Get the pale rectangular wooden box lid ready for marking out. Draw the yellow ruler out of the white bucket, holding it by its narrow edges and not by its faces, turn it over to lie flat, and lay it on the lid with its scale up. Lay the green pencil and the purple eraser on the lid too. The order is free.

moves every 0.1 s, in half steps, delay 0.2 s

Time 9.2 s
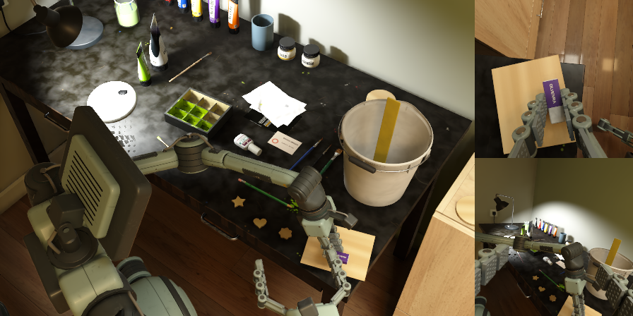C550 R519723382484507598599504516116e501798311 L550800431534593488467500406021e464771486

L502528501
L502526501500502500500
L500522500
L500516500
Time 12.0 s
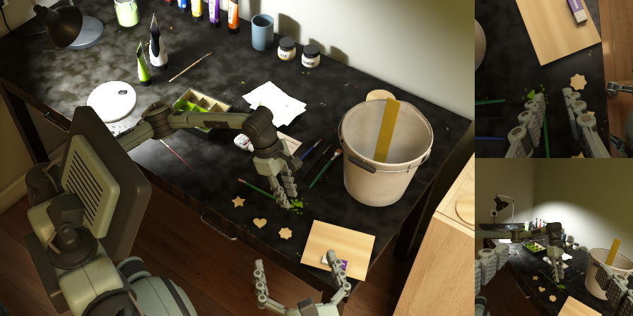C550 R519723382484507598599504516116e501798311 L520794473529594484449501414028e438777521

L457536560501508503500
L471530539501508503500
L485518524
L493508510
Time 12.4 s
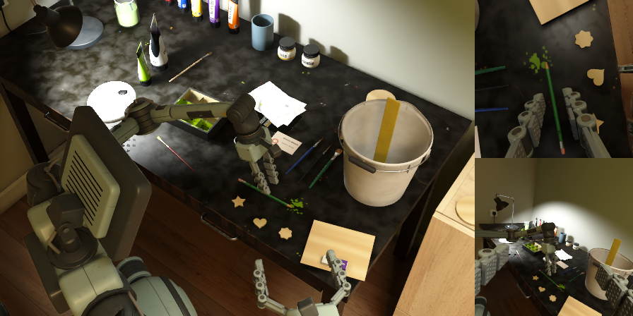C550 R519723382484507598599504516116e501798311 L510801486526595482444500417028e426782528

hold
L500500500
hold
L500502500499500502494
L499512502
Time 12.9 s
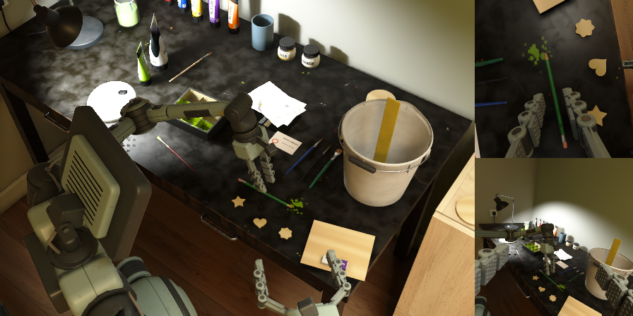C550 R519723382484507598599504516116e501798311 L509802487526595482443500418028e424782529

L498524504500500500500
L497532505
L498536504
L499530502
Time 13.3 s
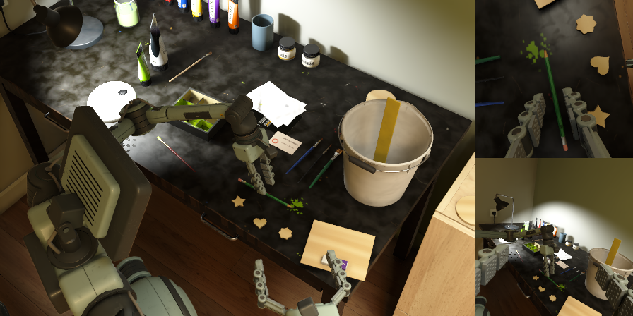C550 R519723382484507598599504516116e501798311 L509806487525595482443500418027e424783529

L500520500
L500512500
L500508500
hold
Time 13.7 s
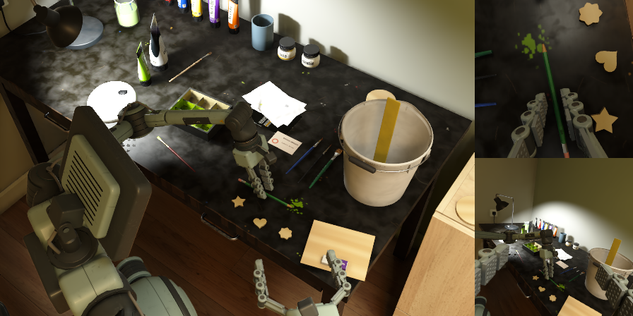C550 R519723382484507598599504516116e501798311 L509812488525595482443500418022e421787529

hold
L500502500500500500490
L500502500500500500490
L500502500500500500490
hold
L500502500500500500488
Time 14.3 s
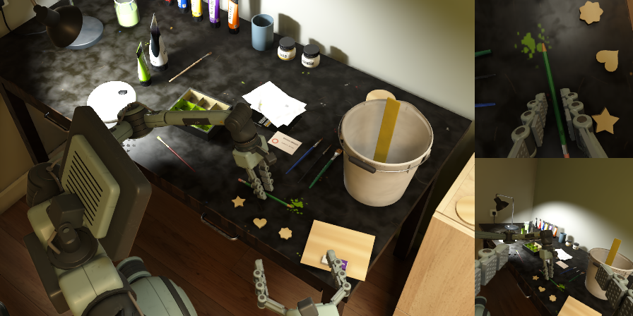C550 R519723382484507598599504516116e501798311 L509812488526595482443500418018e421787529

hold
hold
hold
hold
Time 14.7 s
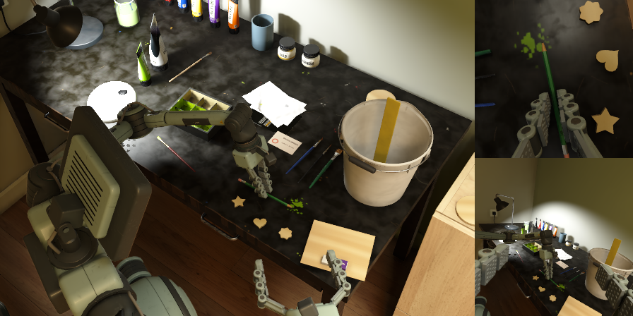C550 R519723382484507598599504516116e501798311 L509812488526595482443500418009e421787529

hold
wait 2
L500490500
L501476498
L507452494
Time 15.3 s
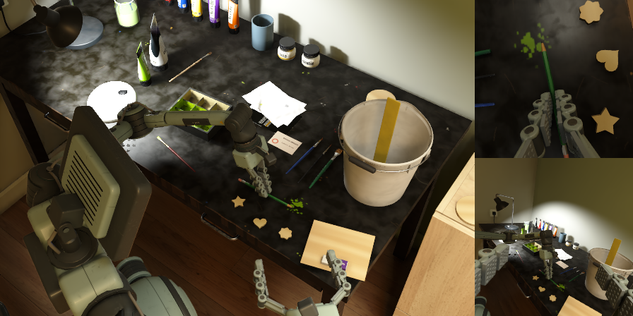C550 R519723382484507598599504516116e501798311 L509812488526595482443500418007e421787529

L514438484500498500500
L531440466500494500500
L549450446502492501500
L561468434502490501500
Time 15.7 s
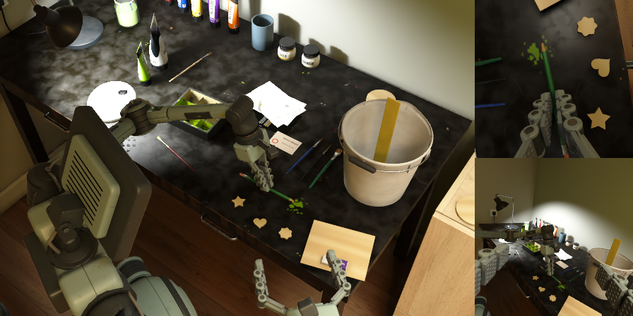C550 R519723382484507598599504516116e501798311 L511801485526595482444500417007e429780527

L563484430500488500500
L566490429498488499500
L567492427499490497500e565486435
L567492427501490498500
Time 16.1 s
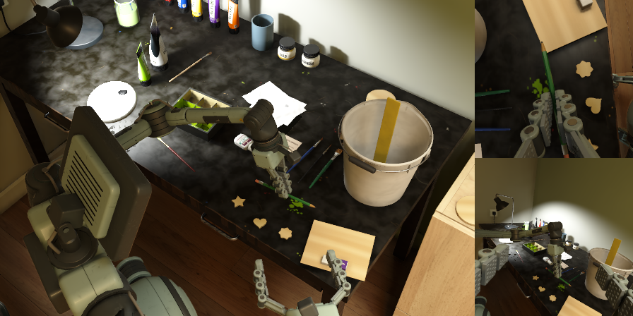C550 R519723382484507598599504516116e501798311 L525795471526595485451500413007e445774515

L567496427501488498500
L566506429499488497500
L565516431499488497500
L557526438501488498500
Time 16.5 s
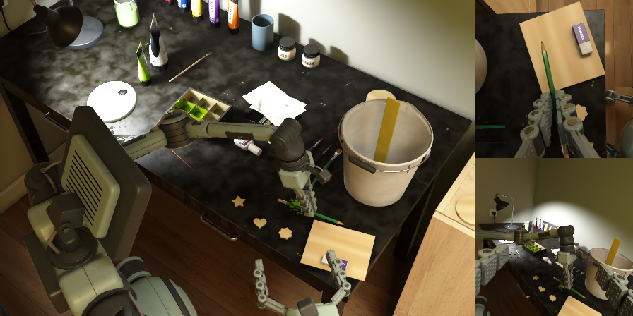C550 R519723382484507598599504516116e501798311 L538793457527595487457500410007e455771503

L548530449501490498500
L533528467499494497500
L519518482
L508510493499498497500
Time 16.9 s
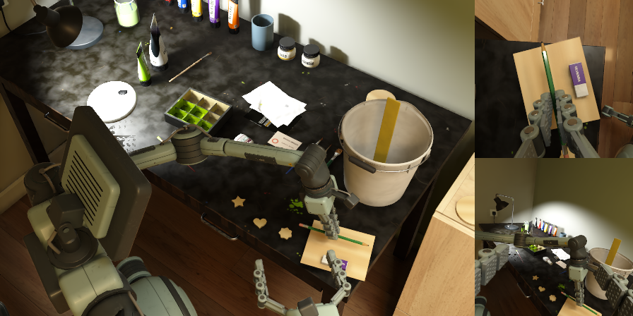C550 R519723382484507598599504516116e501798311 L552799442528596490466500406007e464768486

hold
hold
hold
hold
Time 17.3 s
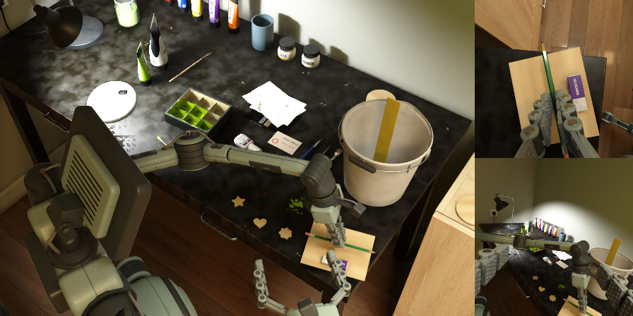C550 R519723382484507598599504516116e501798311 L553800440529595490467500406007e465769485

L500512500
L500524500
L502528501
L502526501
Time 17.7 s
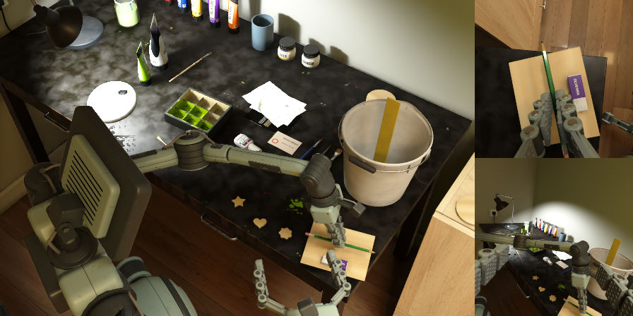C550 R519723382484507598599504516116e501798311 L553801440529595490467500406007e464769486

L500522500
L500516500
L500510500
L500506500500500500508
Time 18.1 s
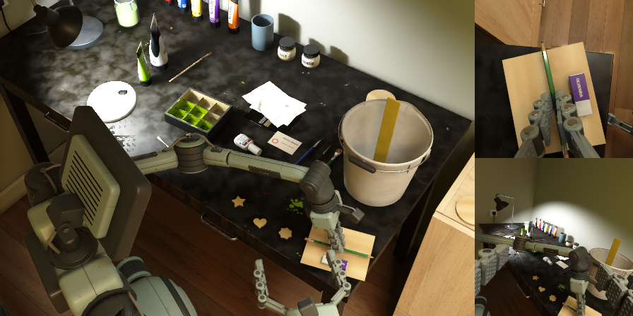C550 R519723382484507598599504516116e501798311 L553808441529595490467500406007e464773486

hold
hold
hold
hold
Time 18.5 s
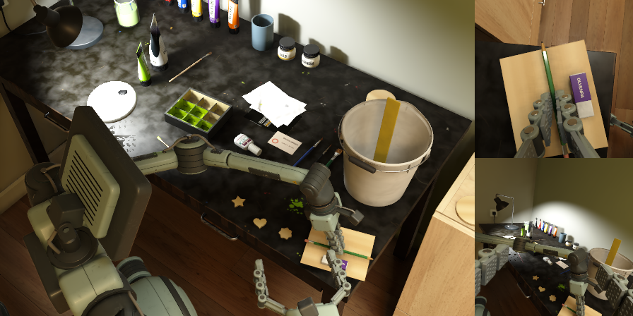C550 R519723382484507598599504516116e501798311 L554809441529595490467500406010e464773486

hold
hold
hold
hold
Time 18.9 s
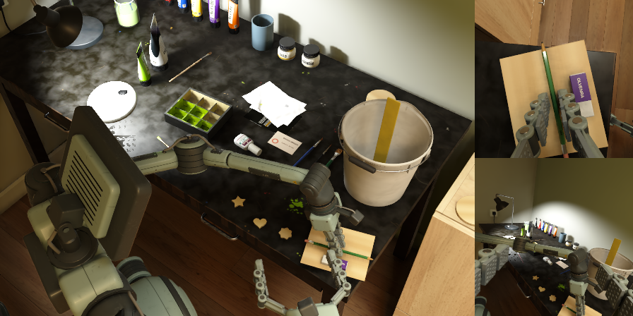C550 R519723382484507598599504516116e501798311 L553809441529595490467500406015e464773486

hold
hold
R507502510498502499460 L500488500
R513504524497506501460 L497472501500502500540
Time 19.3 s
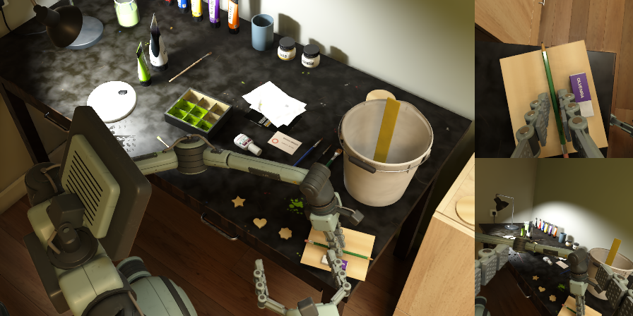C550 R519723382484507598599504516116e501798311 L553809441529595490467500406015e464773486

R524508544495510502460 L492446507499504497540
R535512562491514500500 L483430518496506494540e489486528
R544512577490516502500 L464430536490514489540
R550514587490520502460 L448440551485522484540
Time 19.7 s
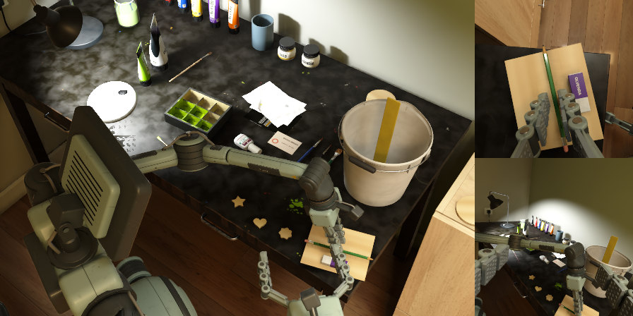C550 R522724388488509599599505512116e501796310 L553802441530595489465500406015e464770487

R551514590488522501500 L442448559482526483540
R550514587488520501500e523448506 L438454557482526483530
R553514586490520502500e534462527 L438454557482526483500
R552516588490522502500e543476546 L440456558482526483500
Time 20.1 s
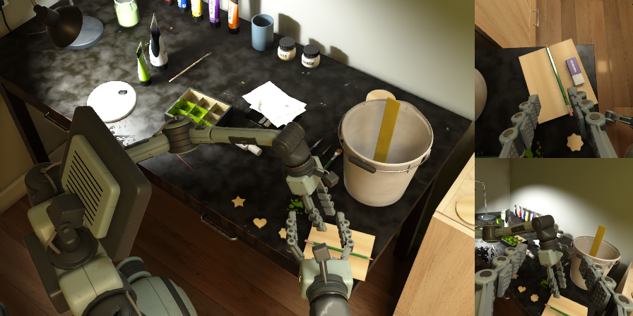C550 R534728409502520598600506496070e505783308 L541787453539588472450495414056e450775509

R552516588488522501500 L437456559482526481500
R551514590488520501500 L437456559482526481500
R551514590488520501500 L437456559482528483500
R552514588490522502500 L438454557482528483500
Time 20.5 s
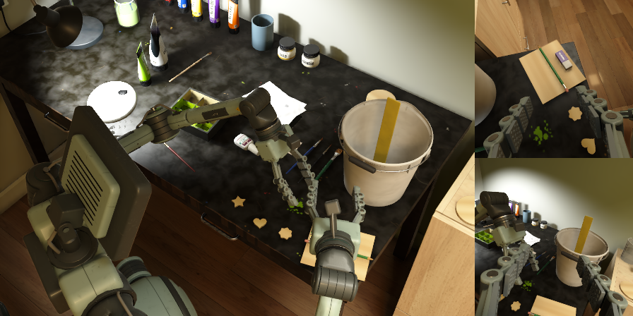C550 R545731428516528594598507481070e516778321 L527776465545576454433494426065e435782522

R550514587490522502500 L437454559480526482500e452526524
R550514587488520501500 L437456559482526483500
R551516590488520501500 L444460556483524484500
R551516590488520501500 L450464547485522484500
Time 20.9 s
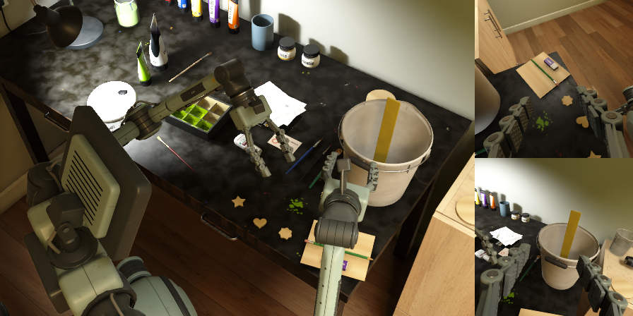C550 R556734448530537588594506466070e524773340 L512766478544562435419496441065e423787528

R549514589488522501500 L464474534488516488500
R550514587489522499500 L479484521492510494500
R546514581491518500500 L490492508496506498500
R541512569493516501500 L498498504
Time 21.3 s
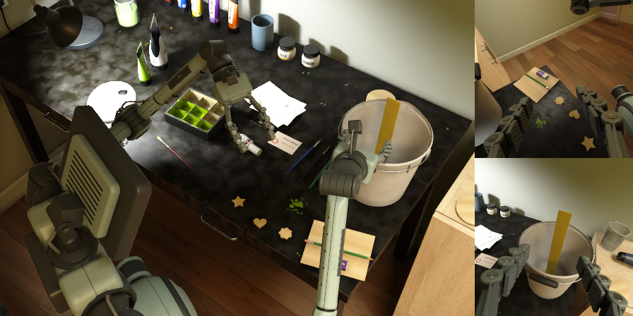C550 R567737468542545579588503452070e527766361 L503759487540551424412500453065e418789530

R528508548494512499500
R515506529496508500500
R507502514
hold
